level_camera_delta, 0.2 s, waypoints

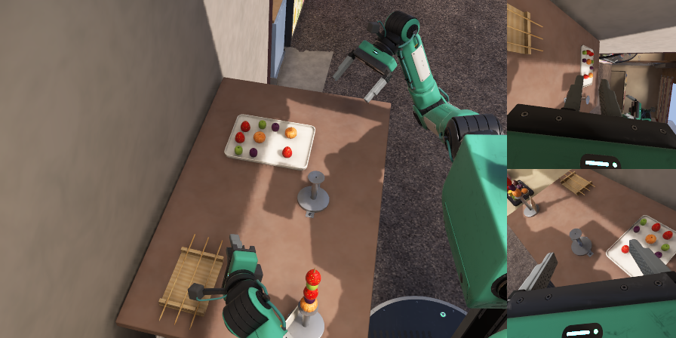R 277 931 1130, -63 59 -51, -63 0 78, 110. L -43 960 626, -16 35 92, 23 -90 38, 24. Base. Camera 1228, 0 75 66, 100 0 0

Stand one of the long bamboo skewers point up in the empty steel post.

R499500499500500500500 L470546526487477455500 B500501500
